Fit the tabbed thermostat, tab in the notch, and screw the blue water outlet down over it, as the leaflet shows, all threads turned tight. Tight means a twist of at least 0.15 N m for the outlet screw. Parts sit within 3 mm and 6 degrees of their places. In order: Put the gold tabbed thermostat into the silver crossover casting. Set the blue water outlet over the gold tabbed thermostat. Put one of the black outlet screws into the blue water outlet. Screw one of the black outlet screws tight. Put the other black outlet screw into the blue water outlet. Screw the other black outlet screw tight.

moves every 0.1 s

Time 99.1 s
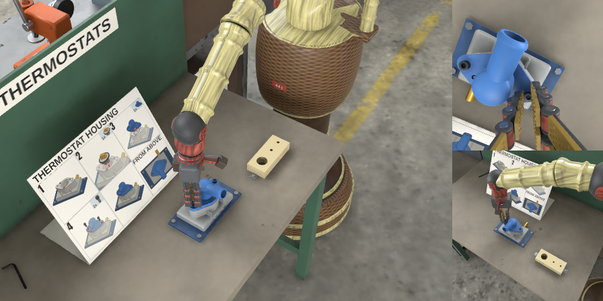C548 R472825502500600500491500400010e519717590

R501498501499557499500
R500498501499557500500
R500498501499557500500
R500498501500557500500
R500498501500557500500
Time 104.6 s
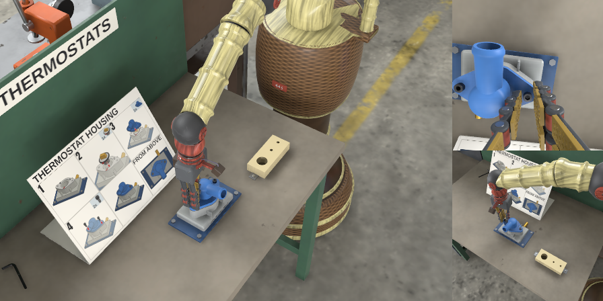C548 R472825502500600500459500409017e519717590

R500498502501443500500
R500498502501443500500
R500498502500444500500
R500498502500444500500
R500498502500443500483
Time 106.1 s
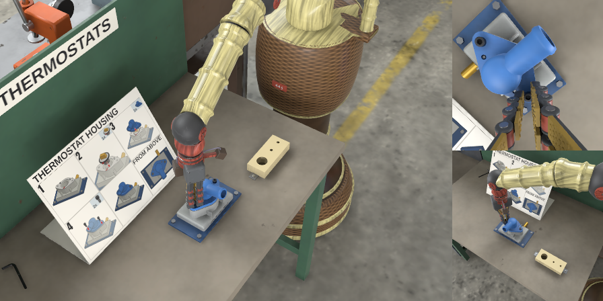C548 R472825502500600500532500405010e519717590

R501498502499557500500
R500498502499557500500
R500498501500557500500
R500498501500557499500
R500498501499557500500
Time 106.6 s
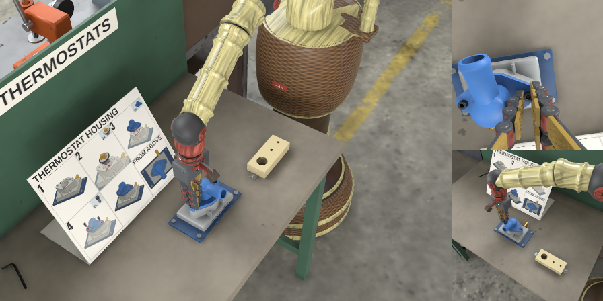C548 R472825502501600500427501431009e519718589

R500498502499557500500
R500498501499557500500
R500498501500553500510
R500498502500535500508
hold
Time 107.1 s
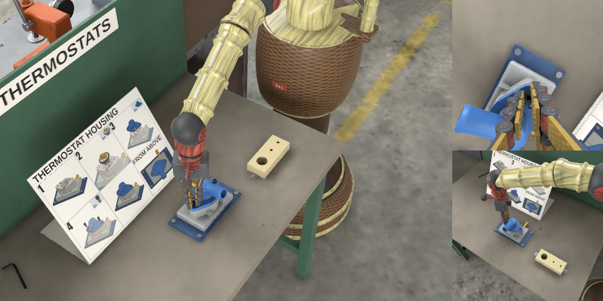C548 R472825502500600500400500505009e519718589

R500498502499500500500
R500498502500490500500
R500498502500472500500
R500499502500454500500
R500498502500445500500
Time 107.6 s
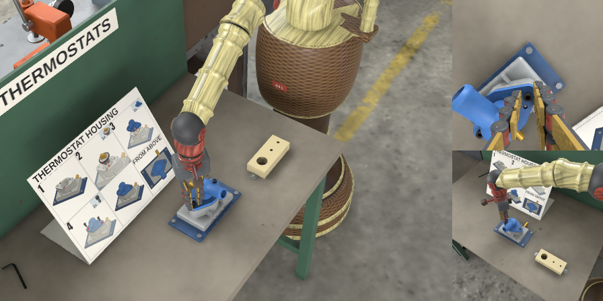C548 R472825502500600500408500460017e519718589

R500498502500443500500
R500498502500443500500
R500498502500443500500
R500498502500443500500
R500498502500443500500
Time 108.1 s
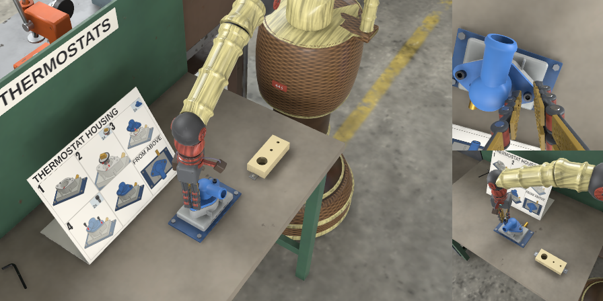C548 R472825502500600500487500401017e519718589

R500498502500443500500
R500498502500443500500
R500498502500443500500
R500498502500443500482
R500498502500443500500
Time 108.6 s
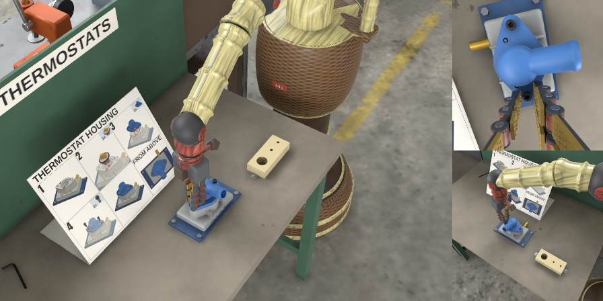C548 R472825502500600500572500430017e519718590

R499498502500447500500
R499498502500466500500
R500498502500487500500
hold
hold
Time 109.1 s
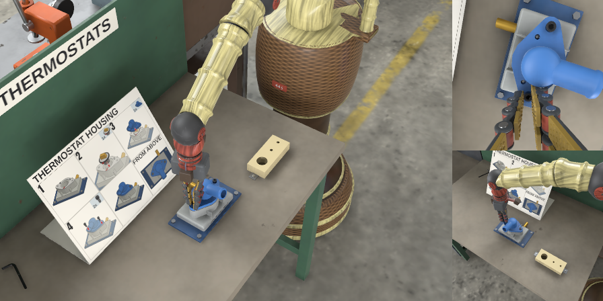C548 R471825502500600500597500474010e519718590

hold
hold
R501498502500523500500
R501498502500546500500
R501498502500557500500
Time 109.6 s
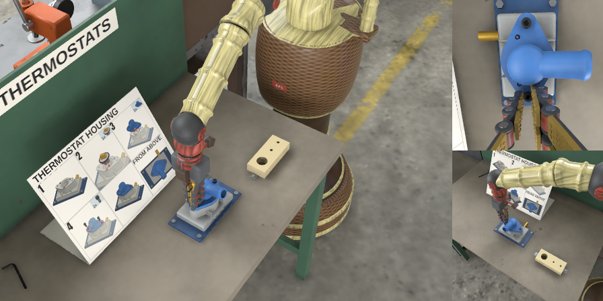C548 R471825502500600500577500437010e519718589

R501498502499557500500
R501498502499557500500
R501498502499558500500
R501498502500558499500
R501498501500558499500
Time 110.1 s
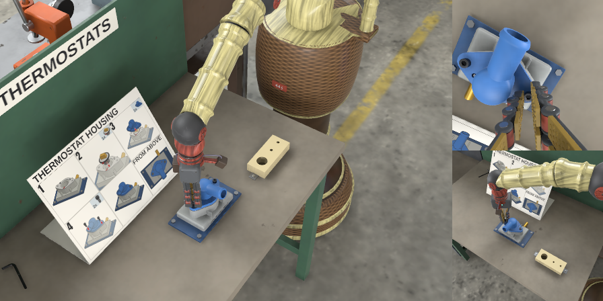C548 R472825502500600500484500401010e519717590

R501498501499557500500
R501498501499557500500
R501498501499558500500
R500498501499558500500
R500498501499558500500
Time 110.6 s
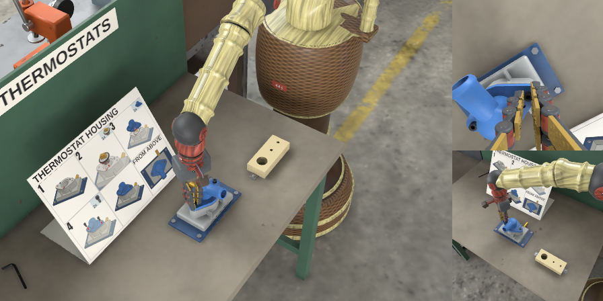C548 R472825502500600500407500464010e519717589

R500498501499554500510
R500498501500535500507
hold
R500498502499499500500
R500499502499490500500
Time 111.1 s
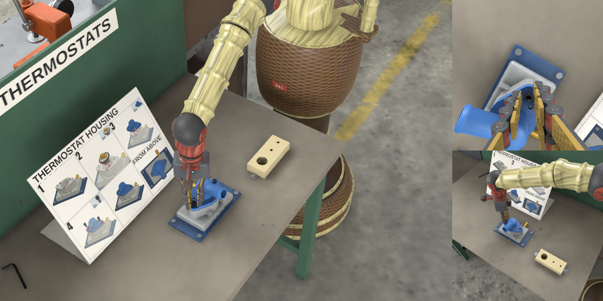C548 R472825501500600500400500502017e519718589

R500498502500472500500
R500498503500455500500
R500498502500446500500
R499498502500444500500
R500498502500443500500
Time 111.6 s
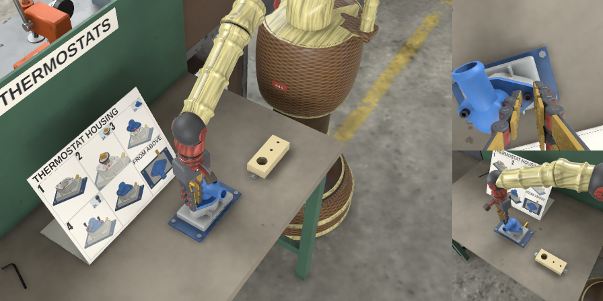C548 R472825502500600500433500426017e519718589

R500498502500443500500
R500498502500443500500
R500498502501443500500
R500498502501444500500
R500498502500444500500
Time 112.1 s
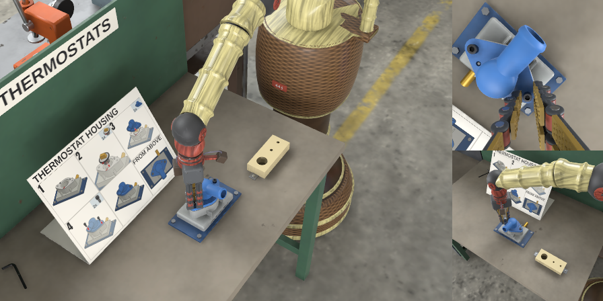C548 R472825502500600500528500404017e519718589

R500498502500443500500
R500497502500443500483
R500498502500443500500
R499498502500448500500
R499499502500469500500
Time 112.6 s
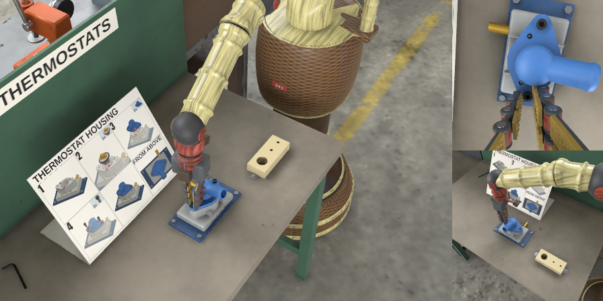C548 R471825502500600500595500469011e519718589

R500498502500496500500
R501498502500525500500
R501498502500546500500
R501498502499555500500
R501498502499557500500
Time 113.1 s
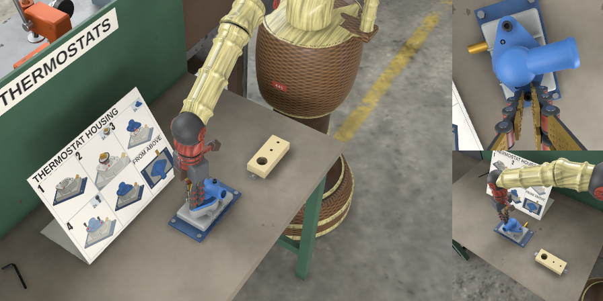C548 R472825502500600500567500426010e519718590

R501498502499557500500
R501498502500557500500
R501498502500557500500
R501498502499557500500
R501498502499557500500
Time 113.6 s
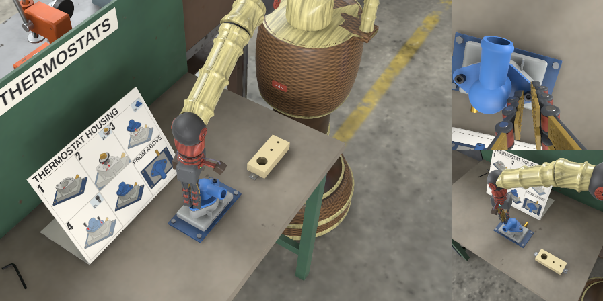C548 R472825502500600500461500408010e519717590

R501498501499557500500
R500498501500557499500
R500498501499557500500
R500498501499557500500
R501498501499554500510
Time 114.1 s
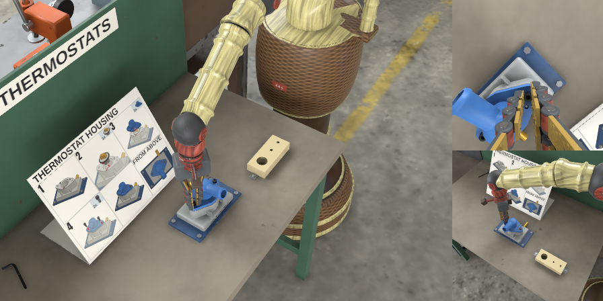C548 R472825502500600500401500486010e519718589

R500498501500535500507
hold
R500498502500499500500
R500499502499491500500
R500498502499472500500
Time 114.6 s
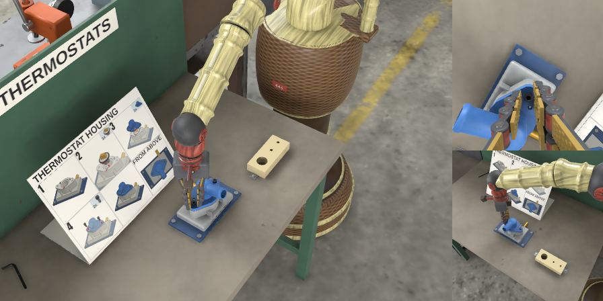C548 R472825501500600500400500497017e519718589

R500498503500454500500
R500498503501445500500
R500498502500443500500
R500498501500443500500
R500498502500443500500
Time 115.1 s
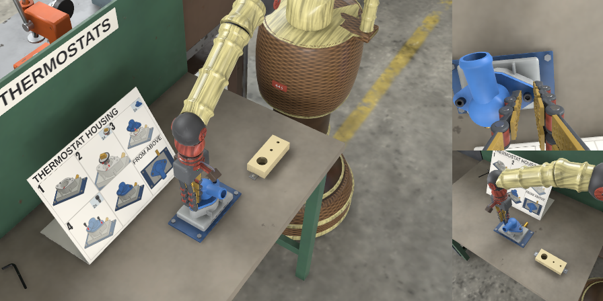C548 R472825502500600500448500415017e519718589

R500498503500443500500
R500498502500443500500
R500498502500443500500
R500498502500443500500
R499498502500443500500
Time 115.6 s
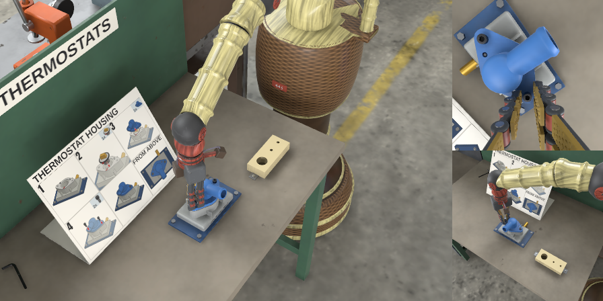C548 R472825502500600500547499412017e519718590

R500498502500443500483
R500498502500443501500
R500498502500447501500
R500498502500466500500
R500498502500487500500
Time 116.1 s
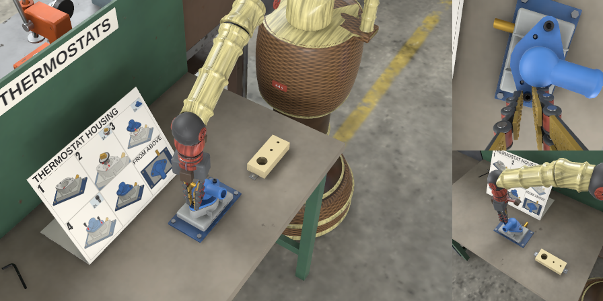C548 R472825502500600500596500474011e519718590

hold
R500498501500500500500
hold
hold
R500498502500523500500
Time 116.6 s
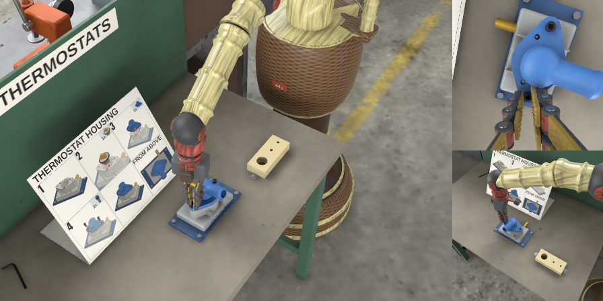C548 R472825502500600500596500472010e519718589

R500498502499546500500
R500498502499557500500
R500498502499558500500
R501498502500558499500
R501498502500557499500
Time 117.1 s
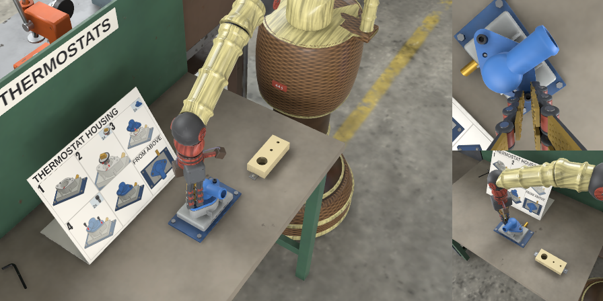C548 R472825502500600500526500403009e519718589

R501498502499557500500
R501498502499558500500
R501498501500558500500
R501498501500558500500
R501498501499558500500
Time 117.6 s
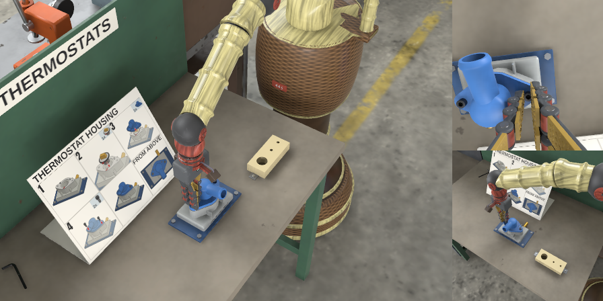C548 R472825502500600500429500429009e519718589

R501498501499557500500
R500498501499557500500
R500498501499554500510
R500498501499535500508
R500498501500514500500
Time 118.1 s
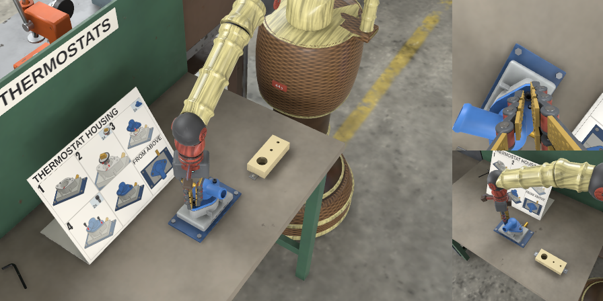C548 R472825502500600500400500504009e519718589

R500498502500500500500
R500498502500490500500
R500498502499472500500
R500498502500454500500
R500499502500445500500
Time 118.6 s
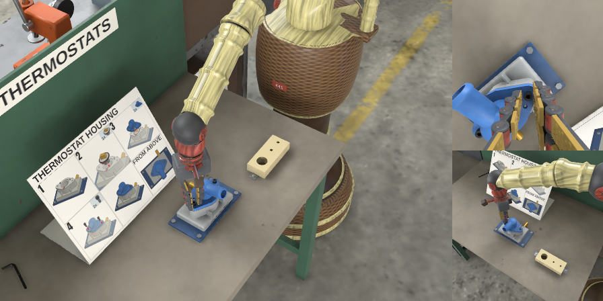C548 R472825502500600500409500459017e519718589

R500499502500443500500
R500498502500444500500
R500497502500444500500
R500498502500443500500
R500498502500443500500
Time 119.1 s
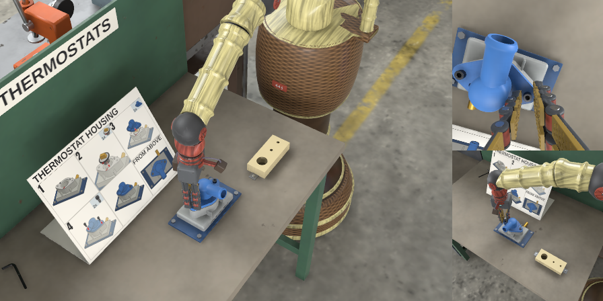C548 R472825502500600500488500401017e519718590

R500498502500443500500
R500498502500444500500
R500498502500444500500
R500498502500443500483
R499498502500443501500
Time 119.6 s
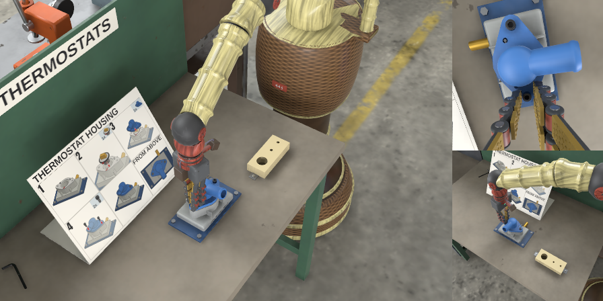C548 R472825502501600500579499439017e519718590

R499498502500448501500
R500498502500469500500
R500498502500496500500
R501498502500525500500
R501498502500546500500
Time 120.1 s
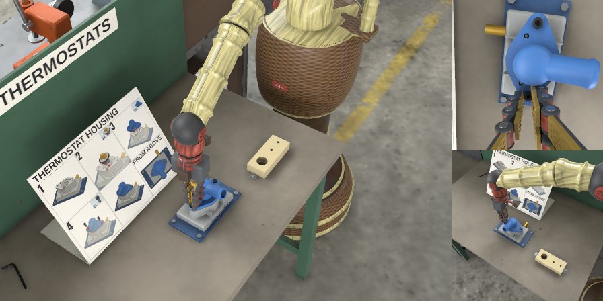C548 R471825502500600500586500450010e519718590

R501498502500555500500
R501498502500557500500
R501498502499557500500
R501498502499557500500
R501498502499557499500
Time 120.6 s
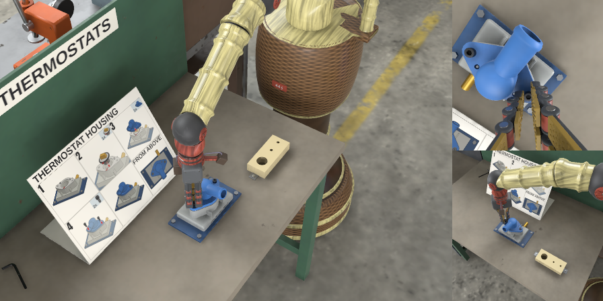C548 R472825502500600500501500400010e519717590

R501498501499557499500
R501498501499557500500
R501498501500557500500
R501498501499557500500
R501498501499557500500
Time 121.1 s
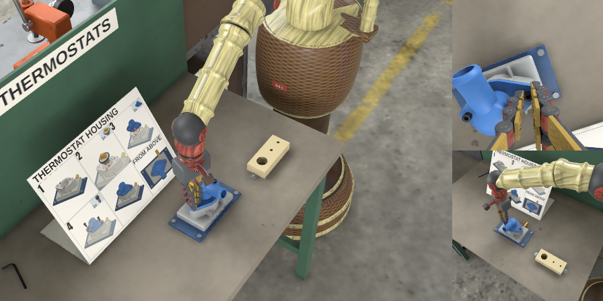C548 R472825502500600500415500448010e519718589

R500498501499557500500
R500498501499553500510
R500498501499535500507
hold
R500498502500499500500
